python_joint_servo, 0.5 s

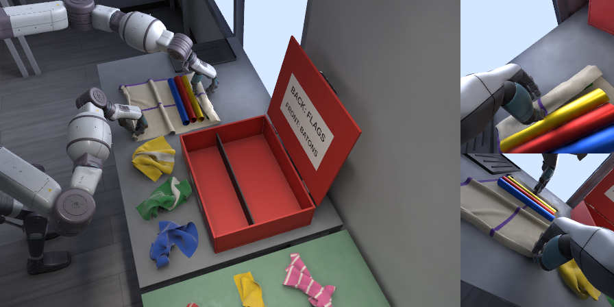R joints 84 43 -77 127 26 -88 78, 616 -64 24, 1 0 -100, 100 1 1, 0, tips 21 54 151, 30 69 154, 6 67 152. L joints 108 21 -89 65 61 -64 49, 945 56 38, -17 1 -99, -99 1 17, 35, tips 21 -30 153, 30 -86 154, 6 -86 155. Torso joints 405. Base. Camera 635 -1239 1254, 20 59 -78, 95 -32 0
right.servo_j([1.472, 0.756, -1.339, 2.221, 0.453, -1.530, 1.357])
right.gripper.move(0.000)
right.move_thumb(0.021, 0.054, 0.151)
right.move_index(0.030, 0.069, 0.154)
right.move_middle(0.006, 0.067, 0.152)
left.servo_j([1.889, 0.374, -1.545, 1.129, 1.064, -1.118, 0.857])
left.gripper.move(0.035)
left.move_thumb(0.021, -0.030, 0.153)
left.move_index(0.030, -0.086, 0.154)
left.move_middle(0.006, -0.086, 0.155)
torso.move(0.405)
base.move(0.000, 0.000, 0.000)

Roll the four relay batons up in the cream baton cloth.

right.move_thumb(0.025, 0.075, 0.141)
right.move_index(0.029, 0.050, 0.146)
right.move_middle(0.006, 0.064, 0.150)
left.servo_j([1.881, 0.374, -1.555, 1.131, 1.033, -1.093, 0.876])
left.move_thumb(0.021, -0.031, 0.153)
left.move_index(0.030, -0.085, 0.154)
